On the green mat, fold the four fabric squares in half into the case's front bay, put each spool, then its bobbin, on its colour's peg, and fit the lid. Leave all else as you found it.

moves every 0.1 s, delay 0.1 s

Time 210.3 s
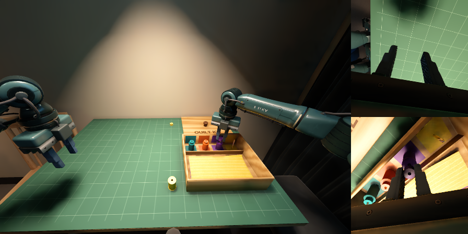C531 R555596359500600500589500454019e601543300 L416575311500600500496500600044e371531252 E499531

R500506500
R500506500
R500506500
R500506500
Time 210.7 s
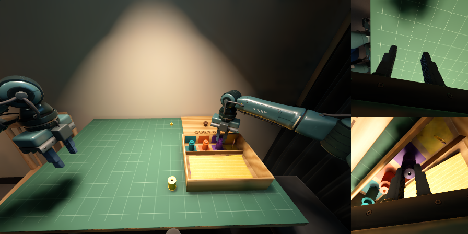C531 R555599359500600500589500454019e601545300 L416575311500600500496500600044e371531252 E499531

R500505500
R500504500
R500503500
R500502500
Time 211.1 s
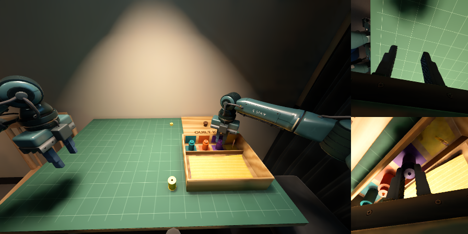C531 R555601359500600500589500454019e601545300 L416575311500600500496500600044e371531252 E499531

hold
hold
R500501500500500500512
hold
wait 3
